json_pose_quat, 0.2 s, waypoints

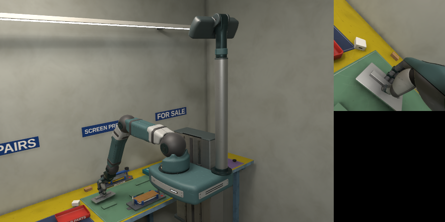R 118 -643 35, 0 -2 -100, 6 -100 2, 11, tips 15 33 124, 21 59 126, 4 60 125. Base. Camera 803 865 871, -63 -76 -19, -77 64 -4
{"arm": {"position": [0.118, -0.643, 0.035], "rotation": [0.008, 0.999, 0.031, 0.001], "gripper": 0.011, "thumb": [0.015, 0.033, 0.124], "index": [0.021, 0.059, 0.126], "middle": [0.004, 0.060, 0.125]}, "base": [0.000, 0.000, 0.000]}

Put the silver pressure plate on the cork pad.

{"arm": {"position": [0.118, -0.643, 0.064], "rotation": [0.008, 0.999, 0.032, 0.002], "gripper": 0.000, "thumb": [0.017, 0.053, 0.117], "index": [0.020, 0.045, 0.121], "middle": [0.004, 0.054, 0.123]}}
